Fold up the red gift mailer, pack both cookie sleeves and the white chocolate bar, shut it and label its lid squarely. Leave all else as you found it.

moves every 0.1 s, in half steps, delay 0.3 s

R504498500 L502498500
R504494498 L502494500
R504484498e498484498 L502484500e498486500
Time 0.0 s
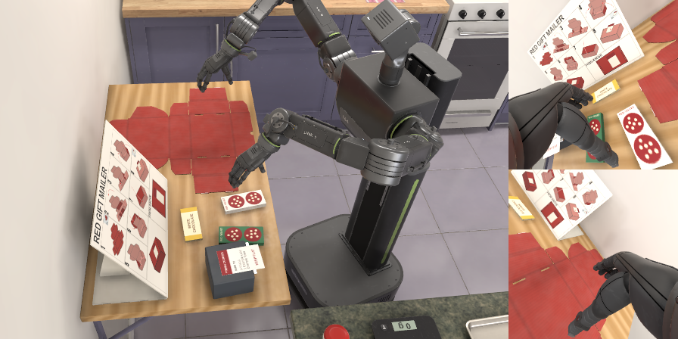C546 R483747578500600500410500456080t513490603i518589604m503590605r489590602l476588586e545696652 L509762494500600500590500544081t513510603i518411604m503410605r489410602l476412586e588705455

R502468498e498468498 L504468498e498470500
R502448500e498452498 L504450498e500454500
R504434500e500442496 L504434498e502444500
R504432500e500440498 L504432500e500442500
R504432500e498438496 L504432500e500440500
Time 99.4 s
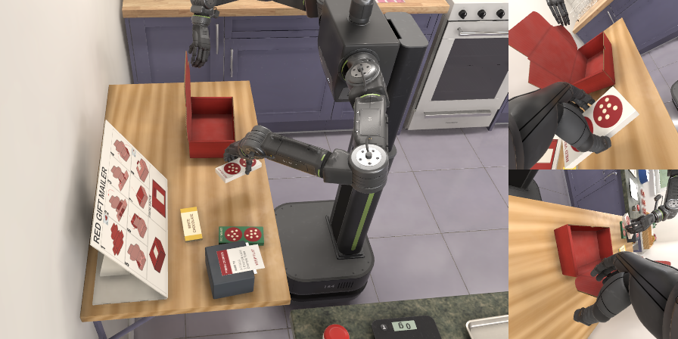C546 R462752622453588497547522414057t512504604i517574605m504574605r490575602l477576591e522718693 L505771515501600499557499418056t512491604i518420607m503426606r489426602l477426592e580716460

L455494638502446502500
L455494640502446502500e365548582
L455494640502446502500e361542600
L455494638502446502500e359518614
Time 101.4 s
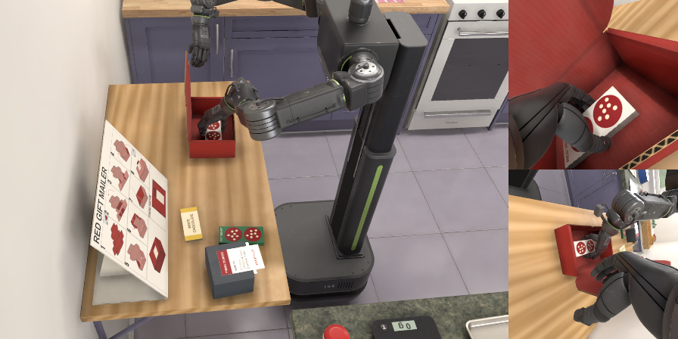C546 R462752622453588497547522414057t512504604i517574605m504574605r490575602l477576591e522718693 L481795579500600500600500507056t512491604i518420607m503426606r489426602l477426592e519724510

hold
L502498496
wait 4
Lt500496500m500503500r500501500
L502492498500502500500t500501500m500501500r500501500
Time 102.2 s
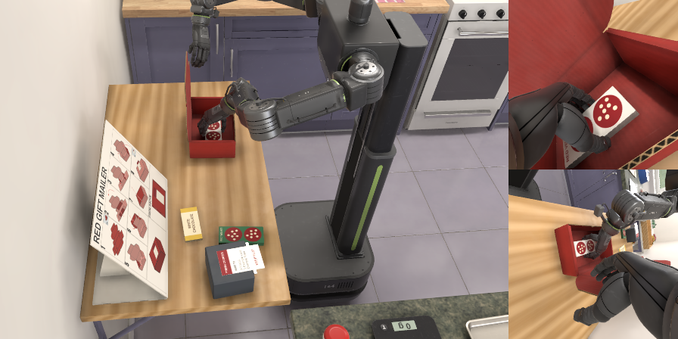C546 R462752622453588497547522414057t512504604i517574605m504574605r490575602l477576591e522718693 L481795578500600500600500507056t512491604i518420607m503426606r489426602l477426592e519724510

L504466498500508500500i500499500m500499500r500499500l500499500
L506432499500516500500t500501500i500498500m500498500r500498500l500498500
L510396497500526500500t500501500i500497500m500497500r500497500l500497499e504430464
L515372490500534500500t500503500i500497499m500497500r500496500l500497499e511414453
L522374464500542500500t500512500i500496499m500492500r500492500l500493497e528410425
Re498500498 L527390433500546500500i500494498r500493500e553420397
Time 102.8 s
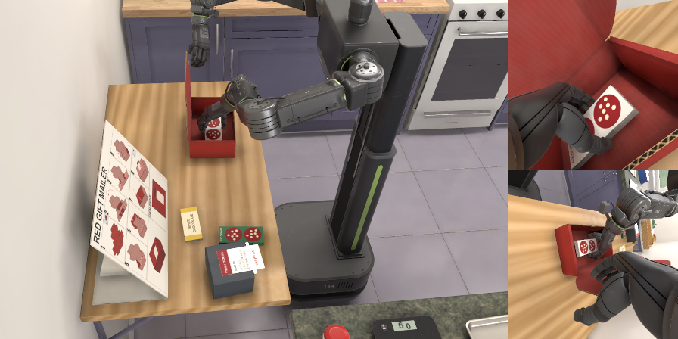C546 R462752623453588497547522414057t512504604i517574605m504574605r490575602l477576591e522718693 L481790578500600500600500502059t512493604i518418606m503424606r489425602l477424591e520722509

L533428397500550500500l500494497e580440376
L538460371502552500500e605462362
L540484353502552500500i500498499e625478363
Re498494498 L542496348502550498500i500499500l499498499e638482372
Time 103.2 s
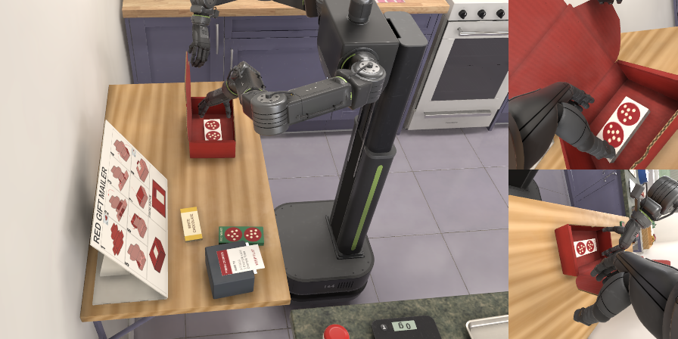C546 R462752623453588497547522414057t512504604i517574605m504574605r490575602l477576591e522718693 L483772573500600499598500481075t512504605i518415606m503417606r489417602l477418589e523709499

L543502346500550498500i500500499
L543504346500550498500i500500499
L541506345500550500500i500501500
L540506347500548500500
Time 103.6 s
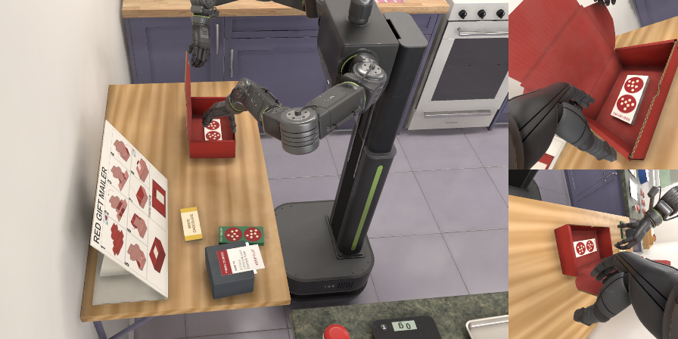C546 R462752622453588497547522414057t512504604i517574605m504574605r490575602l477576591e522719693 L489769551500600500589500455077t512505604i517415606m503416606r489416602l477418589e540704478

L540508347502548502500
L542510348502548500500
L544512348502550500500
L544514348500550500500
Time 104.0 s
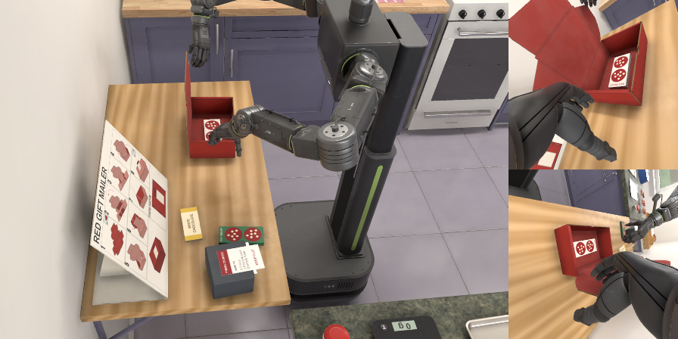C546 R462752622453588497547522414057t512504604i517574605m504574605r490575602l477576591e522718693 L495770528501600499575499434077t512505604i517416605m503416606r489416602l477417589e561703465

L544514350500550500500
L546516350500550500500
L546516350500550500500
L546520352500552500500
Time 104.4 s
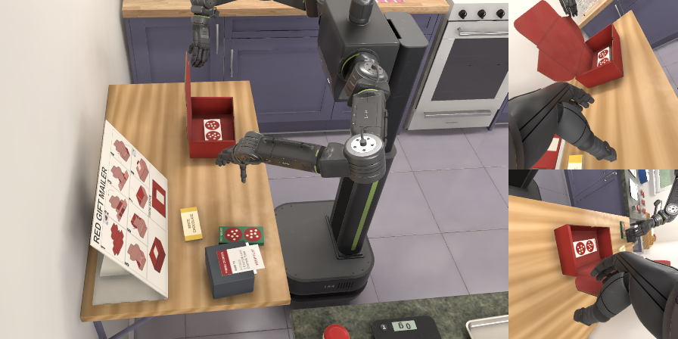C546 R462752622453588497547522414057t512504604i517574605m504574605r490575602l477576591e522718693 L501772505500600500556500417077t512505604i517416606m503416606r489416602l477417589e578707460

L543538362500552498500e478502502
L539558377500554498500e453506505
L528578410498548498500e437508509
L520586442498542498500
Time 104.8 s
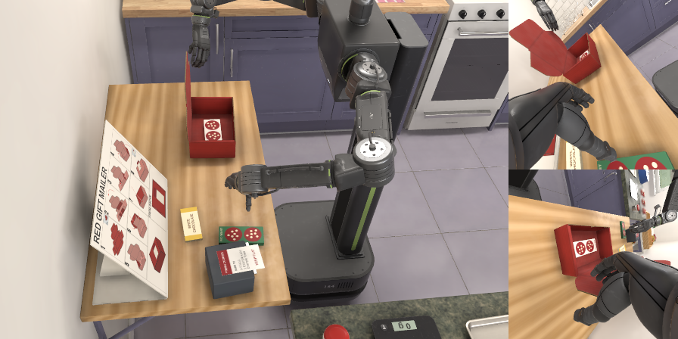C546 R462752622453588497547522414057t512504604i517574605m504574605r490575602l477576591e522718693 L508775482499600500532500405077t512505604i517416606m503416606r489416602l477417589e584709460

L511566471498528498500
L507540487498516500500
hold
L504504500
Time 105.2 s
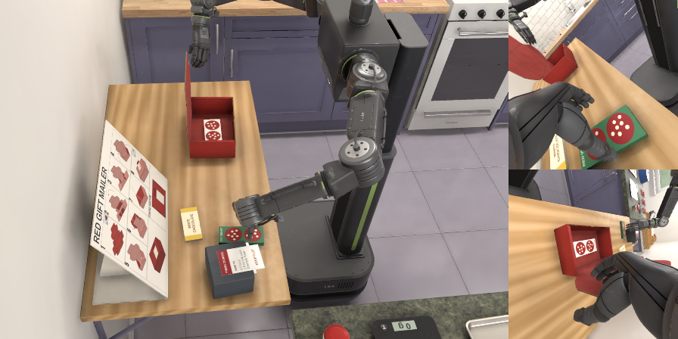C546 R462752622453588497547522414057t512504604i517574605m504574605r490575602l477576591e522718693 L512786469500600501508501400077t512505604i517416606m503416606r489416602l477417589e577710461

hold
hold
hold
hold
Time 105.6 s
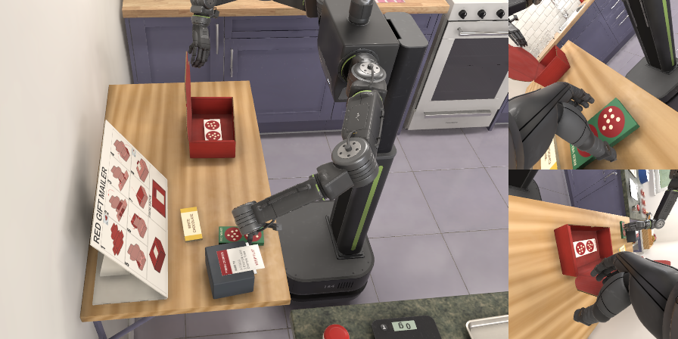C546 R462752622453588497547522414057t512504604i517574605m504574605r490575602l477576591e522718693 L512790467500600500503500400077t512505604i517416606m503416606r489416602l477417589e573712461

hold
L502496504
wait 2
L502498502
hold
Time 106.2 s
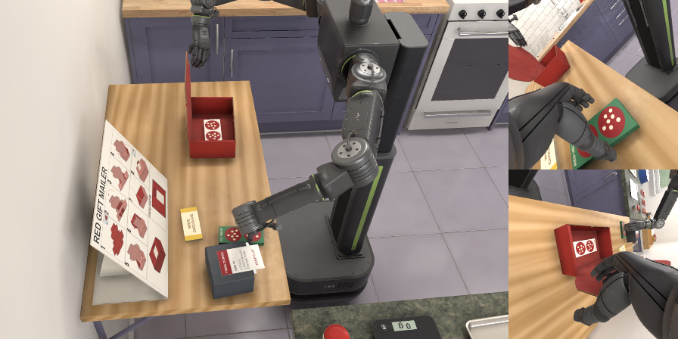C546 R462752622453588497547522414057t512504604i517574605m504574605r490575602l477576591e522718693 L512790468500600500503500400077t512505604i517416606m503416606r489416602l477417589e573712461

hold
L502518502t500495500i500504500m500504500r500505500l500505502
L502534502
L502542502t500495500i500504500r500505500l500505502
L502536502t500495500i500503500m500504500r500505500l500505501
Lt500495500i500503500m500504500r500505500l500505500
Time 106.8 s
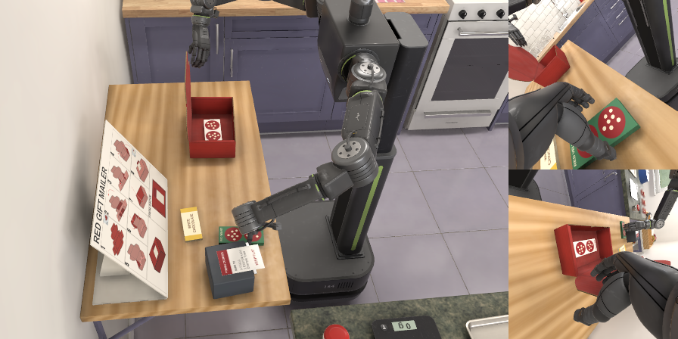C546 R462752622453588497547522414057t512504604i517574605m504574605r490575602l477576591e522718693 L512791468500600500503500400072t513503605i517419606m503418606r489418602l477421590e573712461

Lt500495500i500503500m500504500r500505500l499503500
L504502502t500495500i500503500m500504500r500505500l499500499
Lt500495500i500503500m500505500r500505500l499498498
Lt500501500i500503500m500505500r500501500
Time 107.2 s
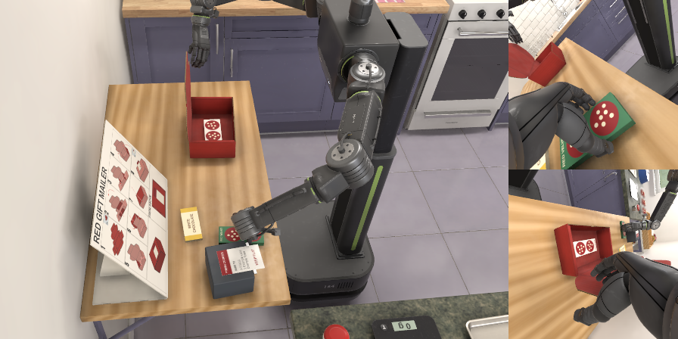C546 R462752622453588497547522414057t512504604i517574605m504574605r490575602l477576591e522718693 L512796468500600500503500400062t513497605i517423606m503423606r489425602l478430593e570714462

Lt500501500i500503500m500505500
Li500503500m500500499r500499500l499502499
Li500503500l500505500
Li500503500l500506500
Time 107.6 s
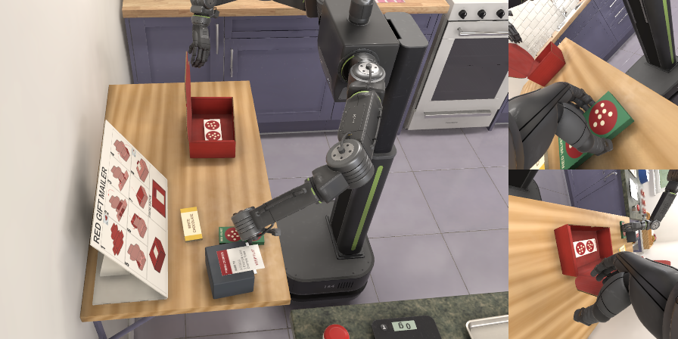C546 R462752622453588497547522414057t512504604i517574605m504574605r490575602l477576591e522718693 L512796468500600500503500400056t513496605i517426606m503427606r489428602l477430592e570714462

Lt500496500i501500500m500502500r500501500l500498500
Lt500491500i500502500m500503500
Lt500489500i500503500m500503500
L502494500i500505500m500504500r500501500l500499500
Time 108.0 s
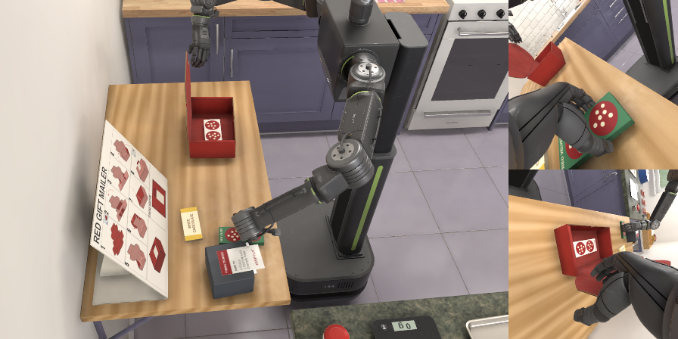C546 R462752622453588497547522414057t512504604i517574605m504574605r490575602l477576591e522718693 L512796468500600500503500400056t513497604i517428606m503427605r489427602l477435591e570714462

L502472502500496500500l500501500
L502442504500490500500i500506500r500502500
L498410518500480500500
L492390535500470500500
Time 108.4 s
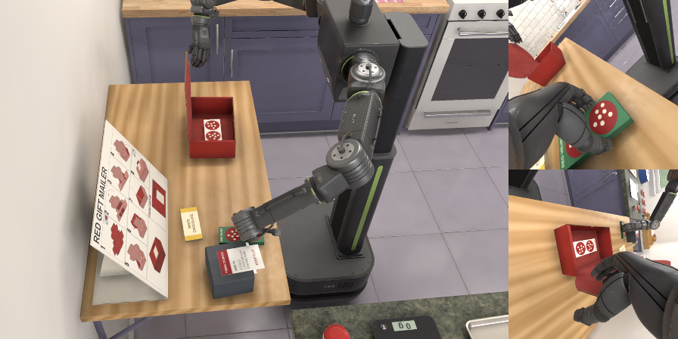C546 R462752622453588497547522414057t512504604i517574605m504574605r490575602l477576591e522718693 L512796468500600500503500400053t513494605i518428606m503428605r489428602l477431591e570714462

L483394569500460500500
L473410600500454500500
L466438627502450500500
Re496500498 L463458643502450500500e504486500
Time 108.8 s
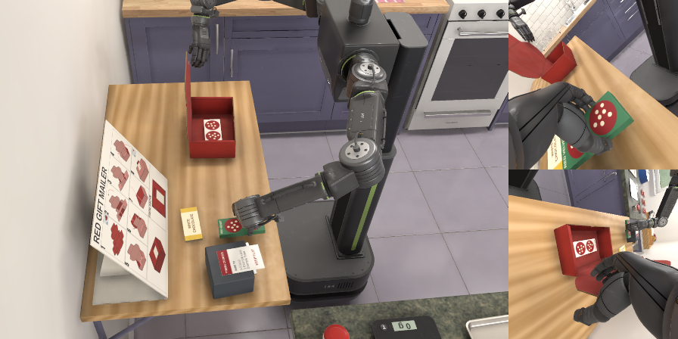C546 R462752622453588497547522414057t512504604i517574605m504574605r490575602l477576591e522718693 L511784471500600500514500401053t513494605i518428606m503428605r489428602l477432591e577711461

L462472651502450500500
L462478653502452500500
L462480653502450502500
L461482655502450502500
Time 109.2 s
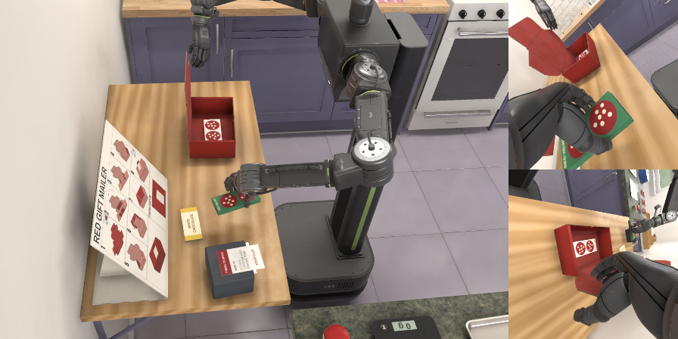C546 R462752622453588497547522414057t512504604i517574605m504574605r490575602l477576591e522718693 L506774488501600499538499408053t513494605i518428606m503428605r489428602l477432591e583709460

L461484655504450502500
L461484657504452502500e394464531
L463486657504452502500
L463490657502452502500
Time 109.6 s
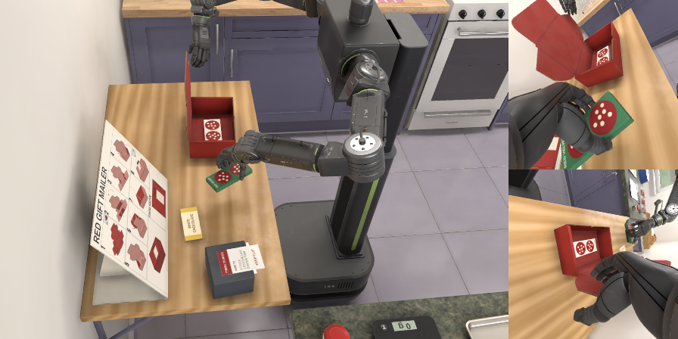C546 R462752622453588497547522414057t512504604i517574605m504574605r490575602l477576591e522718693 L500771511501600498561498421053t513494605i518428606m503428605r489428602l477432591e577706461

L465492657502452502500
L465494657502450502500
L463494659502450504500e354506601
L463496657502450504500e359510616
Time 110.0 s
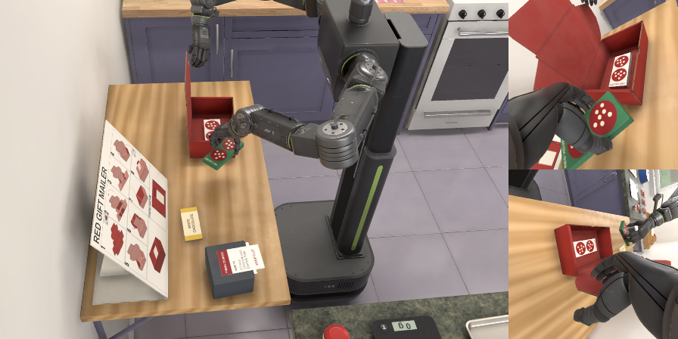C546 R462752622453588497547522414057t512504604i517574605m504574605r490575602l477576591e522718693 L494770534502600499579498439053t513494605i518428606m503428605r489428602l477432591e561701466

L463500657502448504500e365518632
L466510649502448502500e378522646
L468540627502446502500
L473572598502448502500
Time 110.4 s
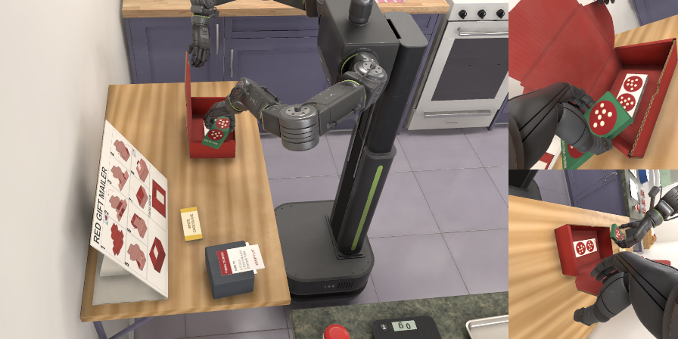C546 R462752622453588497547522414057t512504604i517574605m504574605r490575602l477576591e522717693 L488769557501600499592499461053t513494605i518428606m503428605r489428602l477432591e539701479

L481598562500452502500
L489608531500460502500
L493598511500468502500e482568552
L498578502500476502500
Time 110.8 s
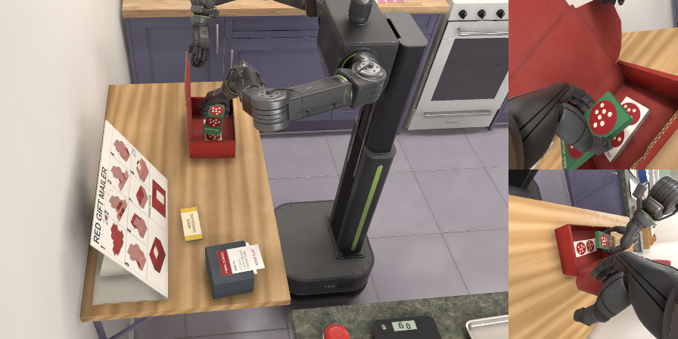C546 R462752623453588497547522414057t512504604i517574605m504574605r490575602l477576591e522717693 L482775576501600500599499488053t513494605i518428606m503428605r489428602l477432591e523706499

L500550498
hold
L502512498
hold
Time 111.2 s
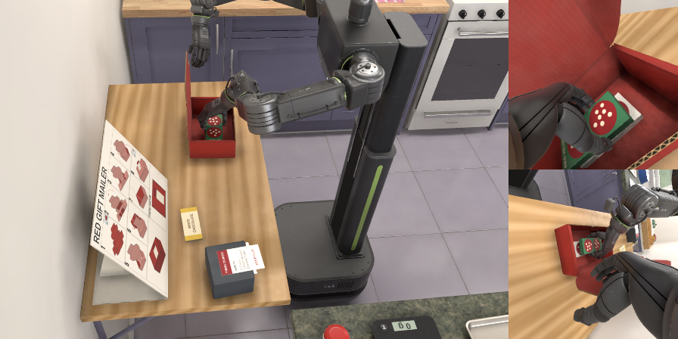C546 R462752622453588497547522414057t512504604i517574605m504574605r490575602l477576591e522718693 L481789579500600500600500505053t513494605i518428606m503428605r489428602l477432591e519717509

hold
hold
L502498498
hold
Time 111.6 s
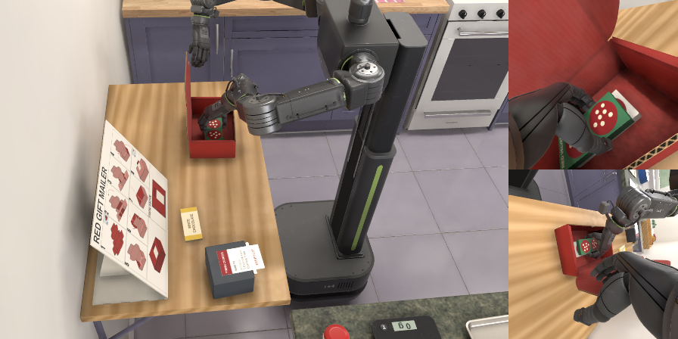C546 R462752623453588497547522414057t512504604i517574605m504574605r490575602l477576591e522718693 L481791579500600500600500507053t513494605i518428606m503428605r489428602l477432591e519719510

L502498496
hold
hold
L502498496
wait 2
Lt500495500i499502500m500502500
L504492498t499500500i500501500m500501500r500500501
L506468499t500501500i500499500m500499500r500499500l500499500e496464502
L508436499500498500500t500501500i500498500m500498500r500498500l500498500e491422507
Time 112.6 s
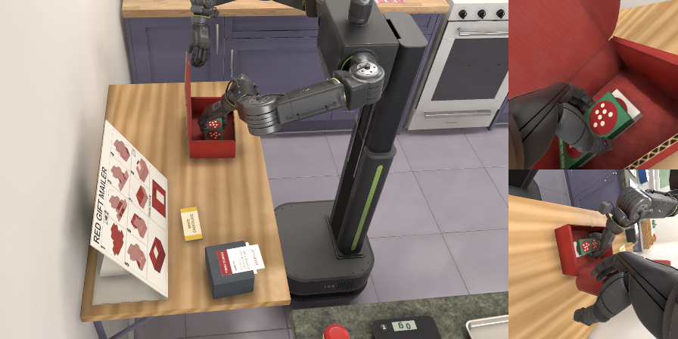C546 R462752622453588497547522414057t512504604i517574605m504574605r490575602l477576591e522718693 L481791578500600500600500506053t513494605i518428606m503428605r489428602l477432591e519719510

L511402493t500502500i500497500m500497500r500497499l500497500e493374509
L512382479500496500500t500503500i500497500m500497500r500496500l500496500e507360493
L516390445500494500500t500508500i500492500m500491500r500491500l500489498e524382462
L516414409i500492500r500491500l500488497e544416424
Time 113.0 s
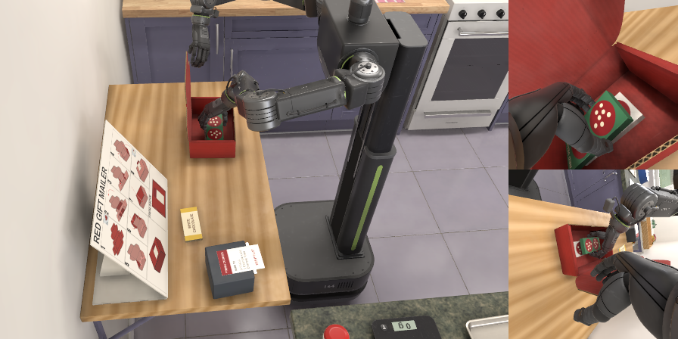C546 R462752622453588497547522414057t512504604i517574605m504574605r490575602l477576591e522718693 L481786578500600500600500507057t513496605i517427606m503427605r489427602l477430591e518715510

L517446377500494498500l500492497e562450394
L515474357500494498500
L516492349500494498500
L514500349500494500500
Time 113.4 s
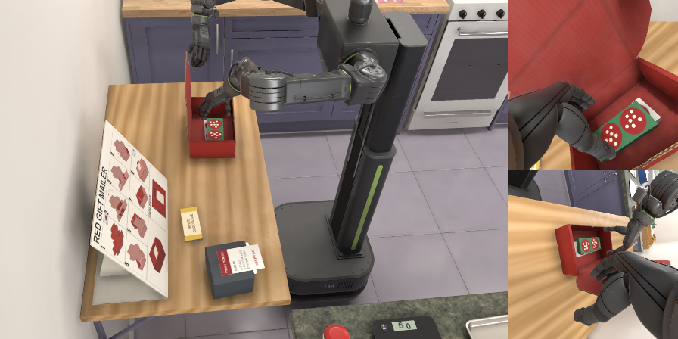C546 R462752623453588497547522414057t512504604i517574605m504574605r490575602l477576591e522718693 L483771570499600500600501509073t512504605i518418606m503419605r489418602l477418589e521697506

L512504348498494500500
L508506348498494500500
L502506349500494500500
L492508348500494500500e601534424
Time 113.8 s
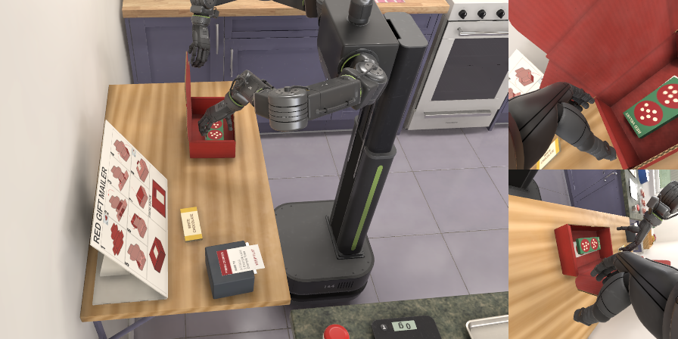C546 R462752622453588497547522414057t512504604i517574605m504574605r490575602l477576591e522718693 L485769548500600501599500512074t512504604i518417606m503418605r489417602l477419589e532694488

L482510349500494500500
L474514350498494500500
L463516353498494500500e560528466
L457518357e545528477
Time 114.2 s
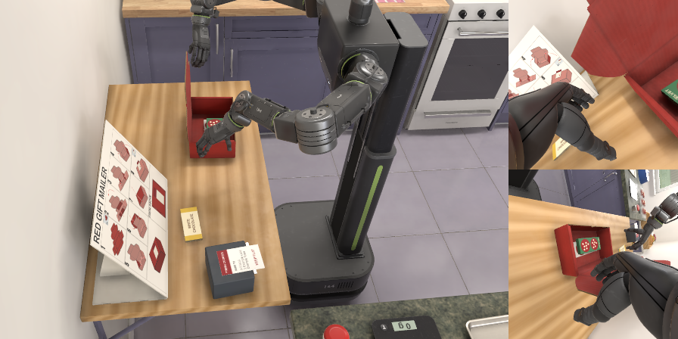C546 R462752622453588497547522414057t512504604i517574605m504574605r490575602l477576591e522718693 L484770525500600501599500515074t512504604i518417606m503418605r489416602l477419589e549698473

L451518358500494500500e530522485
L451524360e513518493
L452540370500494502500e494518501
L456560385498494502500e477518510
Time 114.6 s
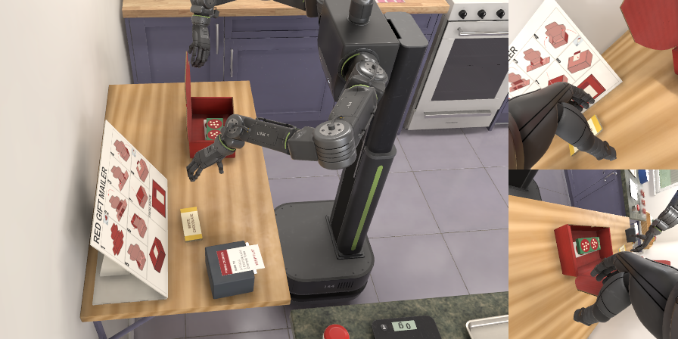C546 R462752622453588497547522414057t512504604i517574605m504574605r490575602l477576591e522718693 L479773503501600501598499518074t512504604i518417606m503418605r489416602l477419589e560702466

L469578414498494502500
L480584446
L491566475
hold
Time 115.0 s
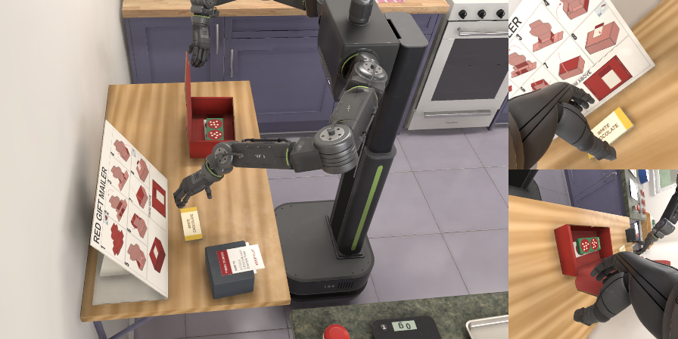C546 R462752622453588497547522414057t512504604i517574605m504574605r490575602l477576591e522718693 L471779483501600501598499520074t512504605i517417606m503418605r489416602l477419589e561705465

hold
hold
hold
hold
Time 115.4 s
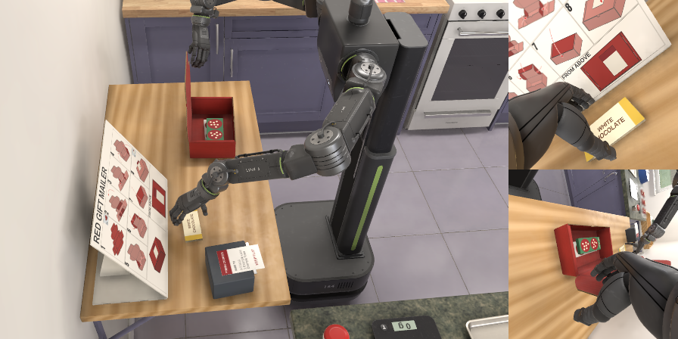C546 R462752622453588497547522414057t512504604i517574605m504574605r490575602l477576591e522718693 L469789478501600500598499522074t512504605i517417606m503418605r489416602l477419589e557709467

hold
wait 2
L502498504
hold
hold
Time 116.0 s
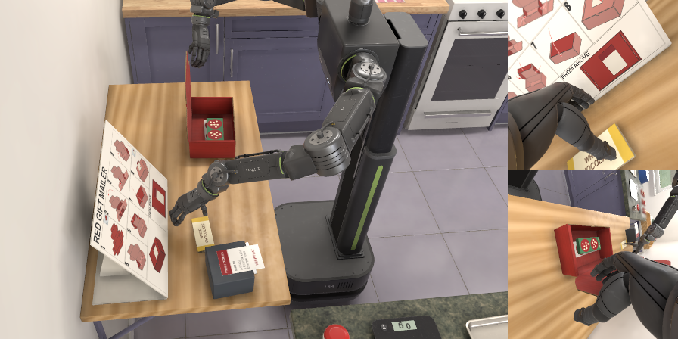C546 R462752622453588497547522414057t512504604i517574605m504574605r490575602l477576591e522718693 L469790478500600500598500522074t512504605i517417606m503418605r489416602l477419589e557709467

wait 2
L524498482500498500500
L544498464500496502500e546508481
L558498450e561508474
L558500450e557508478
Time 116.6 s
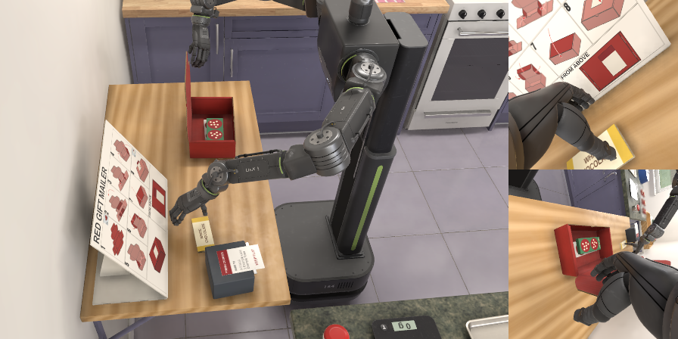C546 R462752622453588497547522414057t512504604i517574605m504574605r490575602l477576591e522718693 L469790478500600500598500522074t512504605i517417606m503418605r489416602l477419589e556709467

L542500462500498500500e540506486
hold
hold
hold
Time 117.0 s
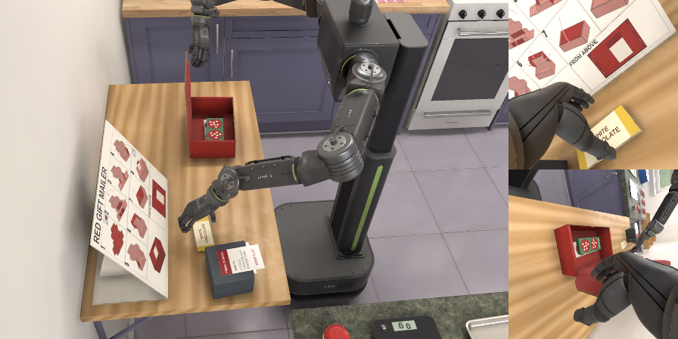C546 R462752622453588497547522414057t512504604i517574605m504574605r490575602l477576591e522718693 L477790472499600500597500523074t512504605i517417606m503418605r489416602l477419589e564710464

hold
L504498502
L504500502t500497500i500502500m501502500r500503500l499503501
L504516502t500495500i500504500m501505500r500505500l499505502
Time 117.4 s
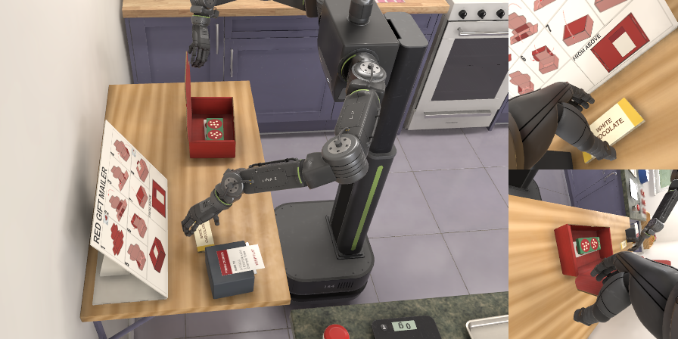C546 R462752622453588497547522414057t512504604i517574605m504574605r490575602l477576591e522718693 L478790470500600500597500524074t512504605i517417606m503418605r489416602l477419589e567711463

L504534502r500506500l500506502
L502542502t500496500i500503500m500505500r500506500l500505500
L502538502t500495500i500503500m500505500r500506500l500503500
L502526500i500503500m500505500r500505500l499501499
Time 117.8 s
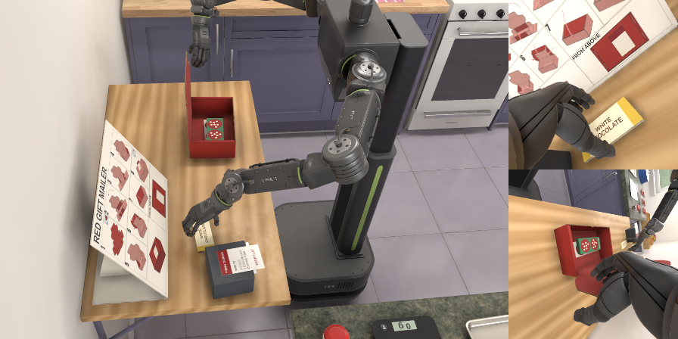C546 R462752622453588497547522414057t512504604i517574605m504574605r490575602l477576591e522718693 L479791470500600500597500524068t513501605i517420606m504421605r489420602l477425592e567711463

Lt500496500i500503500m500505500r500505500l499498499
Lt500496500i500503500m500505500r500505500l499497498
Lt500496500i500503500m500505500r500505500l499497498
Lt500496500i500503500m500505500r500505500l499494498
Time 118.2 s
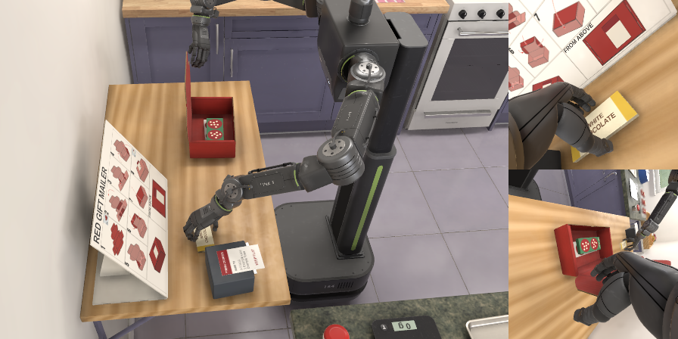C546 R462752622453588497547522414057t512504604i517574605m504574605r490575602l477576591e522718693 L479797470500600500597500524058t513496605i517424606m504427605r489427602l478432593e565713464

Lt500496500i500503500m500505500r500505500l499493498
Lt500501500i500503500m499500500r500505500l499493498
Li500503500r501500500
Li500504500m500499500r500499500
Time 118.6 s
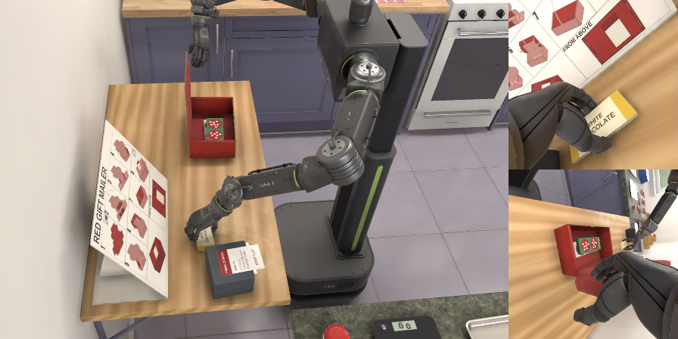C546 R462752622453588497547522414057t512504604i517574605m504574605r490575602l477576591e522718693 L479797470500600500597500524050t513492605i517427606m504432606r489433602l478431593e565713464

Li500504500
Li500504500
Li500505500
L502494502t500497500i500501500m500501500
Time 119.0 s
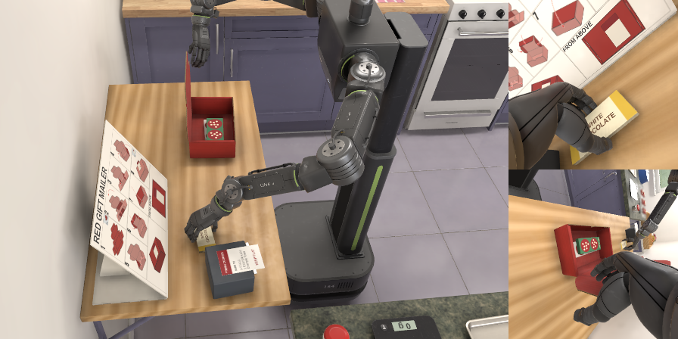C546 R462752622453588497547522414057t512504604i517574605m504574605r490575602l477576591e522718693 L479797470500600500597500524050t513494605i517431606m503432606r489433602l477427592e565713464

L502472502t500491499i500502499m500502499r500501500
L504446504t500488499i500503499m500503499
L505414513500502500500t500491499
L507394527500504500500t500491500i500507500m500505500r500501500
L512392558
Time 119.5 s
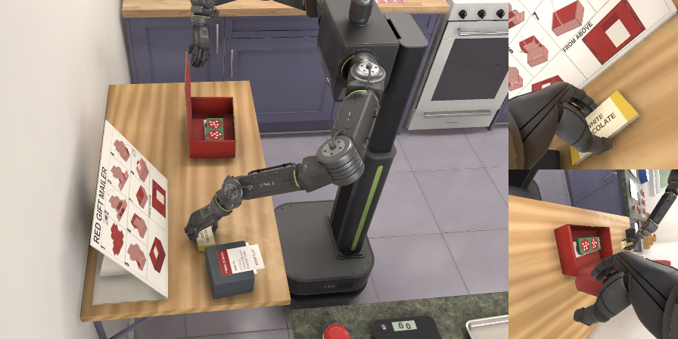C546 R462752622453588497547522414057t512504604i517574605m504574605r490575602l477576591e522718693 L479796470500600500597500524048t513493604i517433606m503432605r489433602l477427592e565713464

Re498502498 L517406588500506500500e515472496
L520430615
L522454633500506500500
L523470641500506500500
